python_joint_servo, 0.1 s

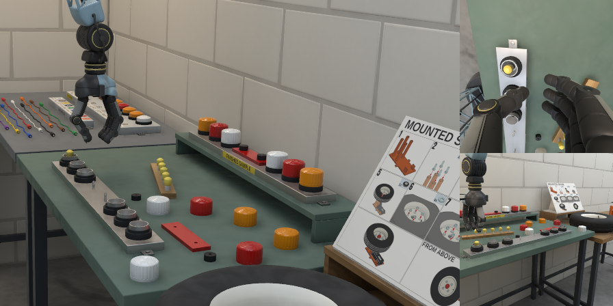R joints -42 74 -14 93 46 18 8, 620 327 964, 2 -1 -100, 97 -25 2, 27, tips 0 -26 176, 30 23 178, 0 24 178, -30 23 178. Torso joints 935. Camera -478 -1518 1448, 64 73 -24, 76 -65 5
arm.servo_j([-0.727, 1.300, -0.245, 1.620, 0.795, 0.306, 0.146])
arm.gripper.move(0.027)
arm.move_thumb(0.000, -0.026, 0.176)
arm.move_index(0.030, 0.023, 0.178)
arm.move_middle(0.000, 0.024, 0.178)
arm.move_ring(-0.030, 0.023, 0.178)
torso.move(0.935)

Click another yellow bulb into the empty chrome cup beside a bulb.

arm.servo_j([-0.667, 1.315, -0.267, 1.569, 0.764, 0.340, 0.123])
arm.gripper.move(0.031)
arm.move_thumb(0.000, -0.029, 0.176)
arm.move_index(0.030, 0.026, 0.178)
arm.move_middle(0.000, 0.027, 0.178)
arm.move_ring(-0.030, 0.026, 0.178)
